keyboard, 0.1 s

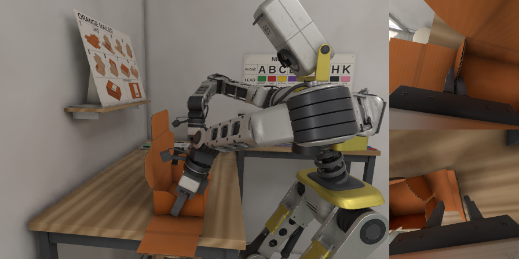R 5 277 888, -2 99 -14, 14 14 98, 48. L -47 328 595, -40 92 5, 13 0 99, 3. Base. Camera 349, 0 18 98, 100 -1 0

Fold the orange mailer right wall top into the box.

R> a1 f11 i3 z15 L> x3
